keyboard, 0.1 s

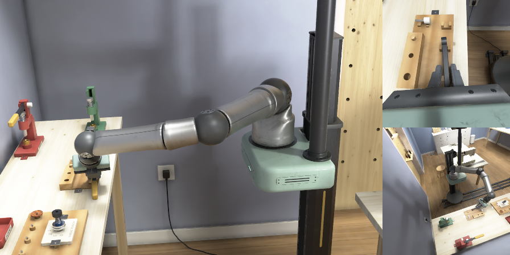R -347 765 1488, -12 77 63, 98 0 18, 20. Base. Camera 794, -1 38 93, 100 4 0

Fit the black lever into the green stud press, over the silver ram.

> x14
